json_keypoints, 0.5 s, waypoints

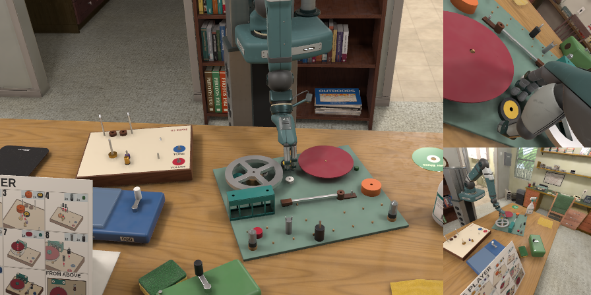R 514 -74 28, -1 0 -100, 98 -19 -1, 48, tips 15 16 125, 24 78 125, 6 79 125. Base. Camera 1677 -440 924, -81 12 -57, 19 98 -6
{"arm": {"points": [514.5, -74.5, 147.5, 480.3, -67.9, 27.8, 547.0, -81.1, 27.3], "thumb": [15.2, 15.5, 124.6], "index": [23.8, 78.3, 125.3], "middle": [6.1, 78.7, 125.3]}, "base": [0.0, 0.0, 0.000]}

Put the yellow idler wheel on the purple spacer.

{"arm": {"points": [514.6, -74.5, 143.4, 485.8, -69.2, 23.6, 541.7, -80.3, 23.3], "thumb": [15.2, 21.5, 124.6], "index": [23.8, 73.1, 125.2], "middle": [6.1, 73.4, 125.1]}, "base": [0.1, 0.0, 0.000]}
